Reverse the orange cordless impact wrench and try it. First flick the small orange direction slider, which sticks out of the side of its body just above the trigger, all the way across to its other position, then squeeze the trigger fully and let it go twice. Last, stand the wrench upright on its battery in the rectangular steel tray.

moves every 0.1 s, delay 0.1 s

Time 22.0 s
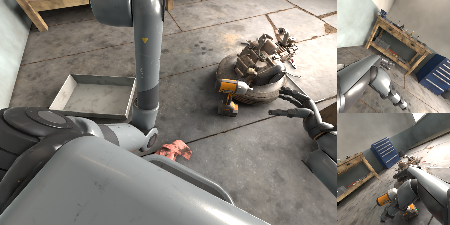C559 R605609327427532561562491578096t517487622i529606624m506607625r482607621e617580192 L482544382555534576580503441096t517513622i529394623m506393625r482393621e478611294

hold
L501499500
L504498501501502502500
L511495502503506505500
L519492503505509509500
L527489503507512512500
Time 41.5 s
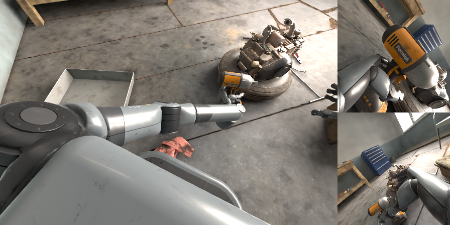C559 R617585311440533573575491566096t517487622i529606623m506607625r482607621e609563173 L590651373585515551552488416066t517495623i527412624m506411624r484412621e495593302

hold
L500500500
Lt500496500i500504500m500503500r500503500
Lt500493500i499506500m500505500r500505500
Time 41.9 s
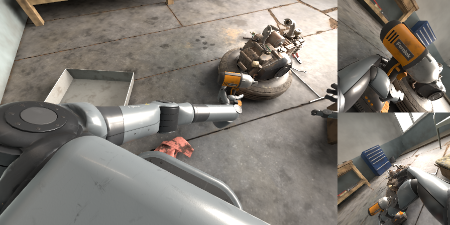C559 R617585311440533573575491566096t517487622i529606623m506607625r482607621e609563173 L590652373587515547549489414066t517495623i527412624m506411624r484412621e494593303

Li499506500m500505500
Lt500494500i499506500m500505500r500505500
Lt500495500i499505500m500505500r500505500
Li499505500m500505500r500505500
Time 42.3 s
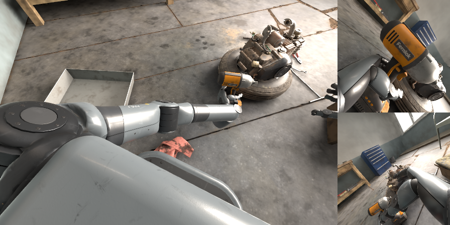C559 R617585311440533573575491566096t517487622i529606623m506607625r482607621e609563173 L590652373587515547549489414052t517487623i527420624m506418624r484418621e494593303

Lt500496500i500505500m500505500r500505500
Lt500497500i500504500m500505500r500501500
Lt499496500i500504500m500505500r500499500
Li500501500m500505500r500499500
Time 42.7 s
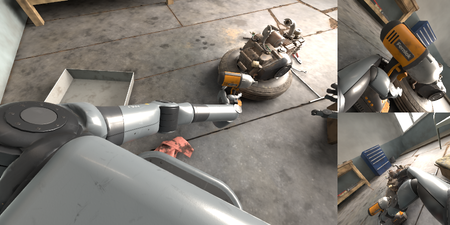C559 R617585311440533573575491566096t517487622i529606623m506607625r482607621e609563173 L590652373587515547549489414041t517482623i526425624m506425624r485421621e494593303

Lt500497500i500499500m500505500
Lt500497500m500504500
Lt500497500m500505500
Lt500497500i500499500m500499500
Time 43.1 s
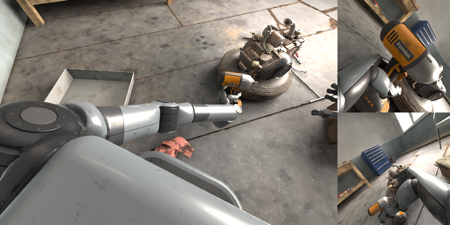C559 R617585311440533573575491566096t517487622i529606623m506607625r482607621e609563173 L590652373587515547549489414037t517479623i526424624m506428625r484420621e494593303

Lt500497500m500499500
hold
Lt500497500
hold
Lt500498501
Lt500498501
Lt500497500
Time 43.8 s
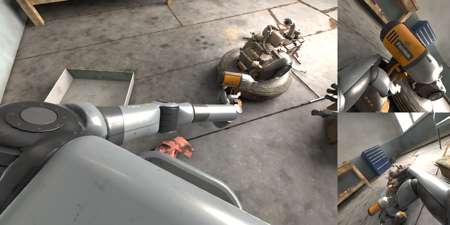C559 R617585311440533573575491566096t517487622i529606623m506607625r482607621e609563173 L590652373587515547549489414033t517475624i526423624m506428625r484420621e494593303

Lt500496500
Lt500496500
Lt500497500
Lt500496500
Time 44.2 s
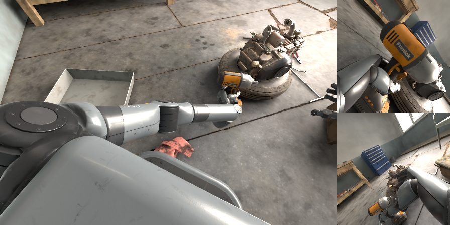C559 R617585311440533573575491566096t517487622i529606623m506607625r482607621e609563173 L590652373587515547549489414029t517471624i526423624m506428625r484420621e494593303

Lt500496500
Lt500496500
Lt500496500
Lt500496500
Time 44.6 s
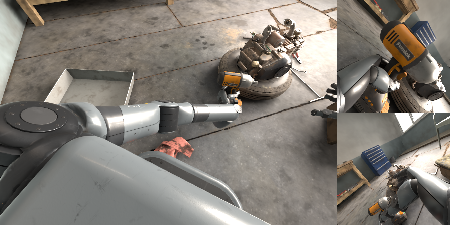C559 R617585311440533573575491566096t517487622i529606623m506607625r482607621e609563173 L590652373587515547549489414024t517466624i526423624m506428625r484420621e494593303

Lt500496500
Lt500496500
Lt500496500
Lt500496500
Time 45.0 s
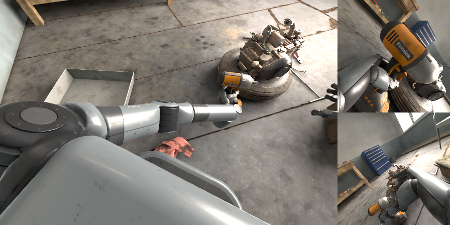C559 R617585311440533573575491566096t517487622i529606623m506607625r482607621e609563173 L590652373587515547549489414020t517462624i526423624m506428625r484420621e494593303

Lt501489496i500506500m500504499r500502500
Lt503478490i499513498m500508498r500504499
Lt504470484i499518496m500511497r500506499
Lt504471484i499517496m500510497r500506499
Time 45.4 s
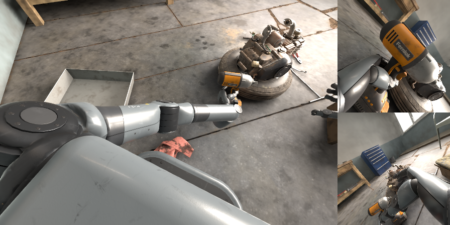C559 R617585311440533573575491566096t517487622i529606623m506607625r482607621e609563173 L590652373587515547549489414011t517457622i526428623m506430624r485421621e494593303

Lt504471484i499516497r500507499
R500500500 Lt504472484
Lm500509497
hold
L499499499
L498495499501499501500
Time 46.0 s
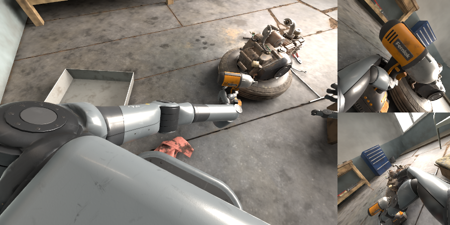C559 R617585311440533573575491566096t517487622i529606623m506607625r482607621e609563173 L590651373587515547549489414009t517457622i526430623m506432624r485422621e494593303

L498488500501499502500
L498479501
L497469502t507472485i499511498m500507497r500507499
L489463505502499501500i499510498r500505500e467499525
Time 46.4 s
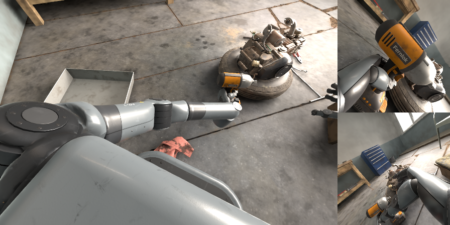C559 R617586311440533573575491566096t517487622i529606623m506607625r482607621e609563173 L588647372586516549550489414002t511454620i525434622m506437623r485425620e486595307

R499498499 L479457508
L467457511501499500500t512476487m500501500r500504500
L460459512501498500500e450496523
L454464514502497500500r500504499e451492519
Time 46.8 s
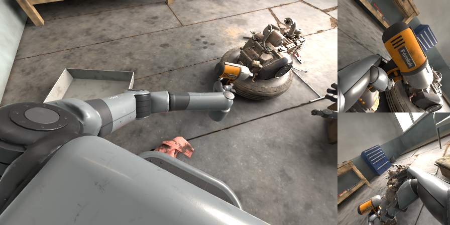C559 R617585311440533573575491566096t517487622i529606623m506607625r482607621e609563173 L574634376584517551553489416000t508452619i525434622m506438622r485427620e466595317

L452465515502498500500e451489517
L450466515502498500500e451488513
L450468514501498500500e452486509
L449470513501497500500e454483506
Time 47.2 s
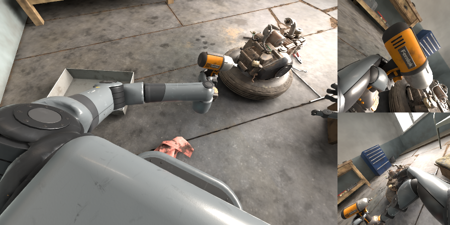C559 R617586311440533573575491566096t517487622i529606623m506607625r482607621e609563173 L550625383582517555557489419000t508453619i525434622m506438622r485428620e445591322

L448471513502497500500e455481504
L447474513502497500500e455480501
L447477512502497500500e457478498
L446479511502497500500e458476495
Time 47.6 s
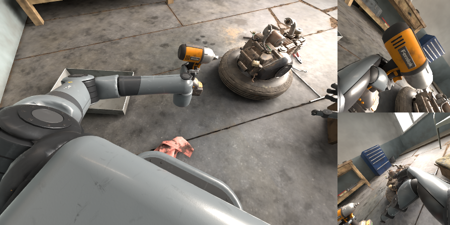C559 R617585311440533573575491566096t517487622i529606623m506607625r482607621e609563173 L529620387579516559561489421000t508453619i525434622m506438622r485429620e426584322

L445481511501497500500e460475492
L445484510501497501500e462473490
L445485509502497501500e466472489
L445487508501497501500e468471487
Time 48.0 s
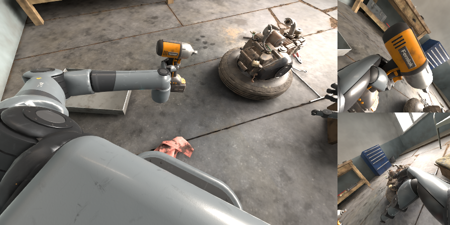C559 R617585311440533573575491566096t517487622i529606623m506607625r482607621e609563173 L502617391576516563565489425000t508453619i525434622m506438622r485429620e409574317

L444489508501497501500e471470486
L443491506501497501500e475469486
L443492505501497501500e478468486
L443492504500496502500e479465485
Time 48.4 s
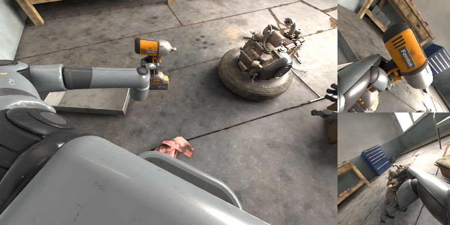C559 R617585311440533573575491566096t517487622i529606623m506607625r482607621e609563173 L481617394574515566567489427000t508453619i525434622m506438622r485429620e397562311

L443492503500496502500e482465485
L443492502500496501500
L442493502500496501500
L443492502500497502500
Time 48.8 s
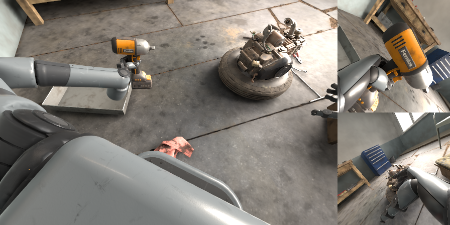C559 R617585311440533573575491566096t517487622i529606623m506607625r482607621e609563173 L457616395570515570571489431000t508453619i525434622m506438622r485429620e391549304

L443493501500497502500
L443493500500496502500
L443493499500496502500
L442492498500496502500
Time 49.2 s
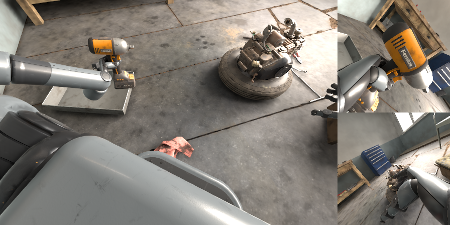C559 R617585311440533573575491566096t517487622i529606623m506607625r482607621e609563173 L432616396567515573574489434000t508453619i525434622m506438622r485429620e389539300

L442492497500496502500
L443493496500496502500
L444493496500496502500
L448494496500496502500
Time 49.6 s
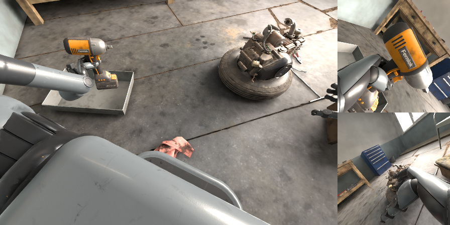C559 R617585311440533573575491566096t517487622i529606623m506607625r482607621e609563173 L408616395563515576577489438000t508453619i525434622m506438622r485429620e389533297

L454495496500496502500
L464500496
L473505497500498501500
L486509498
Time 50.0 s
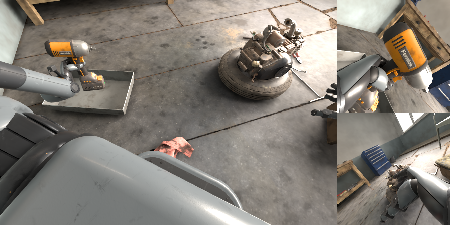C559 R617585311440533573575491566096t517487622i529606623m506607625r482607621e609563173 L392619394561514578579489440000t508452619i525434622m506438622r485429620e388536297

L495510499
L500504500
hold
hold
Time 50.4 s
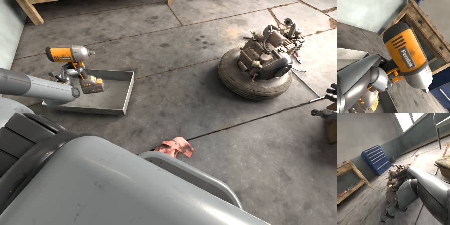C559 R617585310440533573575491566096t517487622i529606623m506607625r482607621e609563172 L391624394560514579580489441000t508452619i525434622m506438622r485429620e387540297

hold
L500493499499499503500
hold
L500496500500501501500
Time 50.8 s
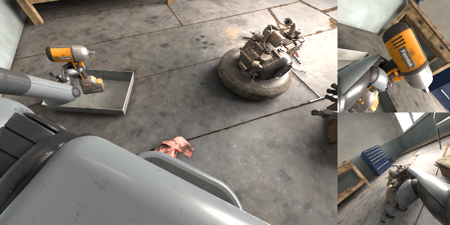C559 R617585311440533573575491566096t517487622i529606623m506607625r482607621e609563173 L391623394559515579581490442000t508452619i525434622m506438622r485429620e387540297

L501503501501502498500
L501511501502502495500
L501514501502502494500
L501516501503502494500
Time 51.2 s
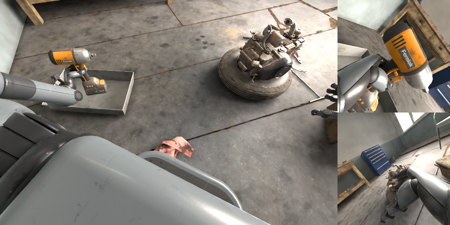C559 R617585311440533573575491566096t517487622i529606623m506607625r482607621e609563173 L391630394563508577577485439000t508452619i525434622m506438622r485429620e386549297

L502517502504503493500
L502519501503502494500
L502517501502501495500e506526503
L501513501501501498500
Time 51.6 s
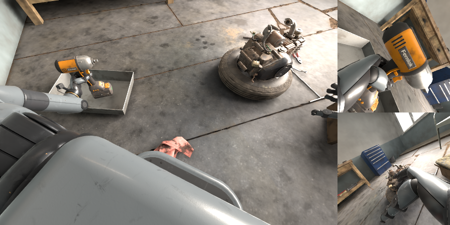C559 R617585311440533573575491566096t517487622i529606623m506607625r482607621e609563173 L392640394566497575573480435000t507452619i525434622m506438622r485428620e388564296

L501510501501501500500
L499508500
L499506500
L499502501
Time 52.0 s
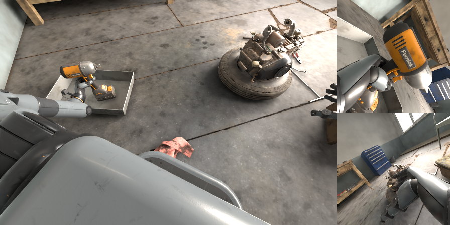C559 R617586311440533573575491566096t517487622i529606623m506607625r482607621e609564173 L392647395567495574572480434000t508452619i525434622m506438622r485429620e391572296

L500500501
L500500500
hold
hold
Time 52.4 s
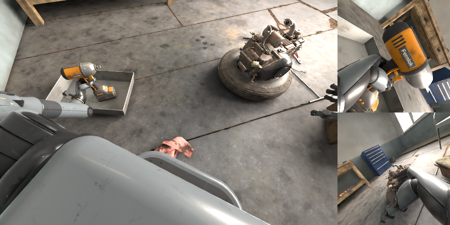C559 R617586311440533573575491566096t517487622i529606623m506607625r482607621e609564173 L392648395567496574573481434000t509452619i525434622m506438622r485429620e391573297

L500505499499500499500t509482492i500507499r500502500
L500506499t503494498i500502500r500501500
Lt499500500i500499500m500499500r500499500
L499506497m500499500
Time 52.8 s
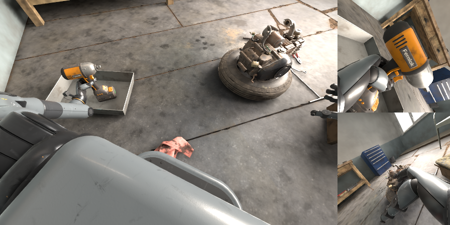C559 R617586311440533573575491566096t517487622i529606623m506607625r482607621e609564173 L392648396567495574572480434002t509455620i525434622m506438622r485429620e392575297

L495505493499500500500t500499499i500499500m500498500r500498500
L490505487t500499499i500498500m500498500r500498500
L481505478t501502499i500495500m500495500r500495500
L475506470t503522502i501486502m500488502r499489501
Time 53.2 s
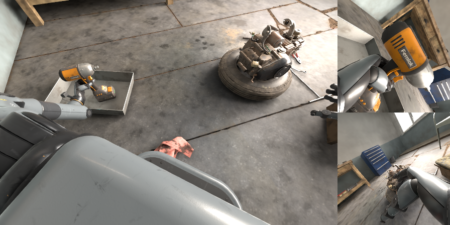C559 R617586311440533573575491566096t517487622i529606623m506607625r482607621e609564173 L388648392567494574572481434008t508457620i526430622m506435622r485425620e390574296

L472507461t502533502i502478502m500482502r499485500
L473507455t507534503i503470500m500475501r498482499
L478505453497499500500t506526502i503469497m500476500r498481498e489487488
L482497456497500502500t505517501i502478495m500472497r498481498e489479491
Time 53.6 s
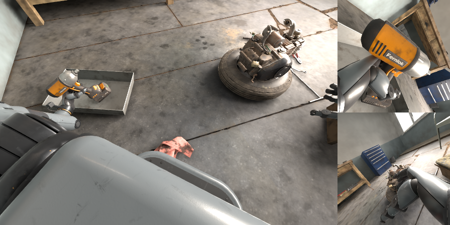C559 R617586311440533573575491566096t517487622i529606623m506607625r482607621e609564173 L377650376566494575573479434074t514493623i529396623m506408625r483402620e387571290

L485480463494501507500i501487495m500485498r499485498
L488466470490501510500i500499499m500500501r500496501
L492458477488501512500i500504502m500510502r501506502
L493458482488501513500i499508504r501510502
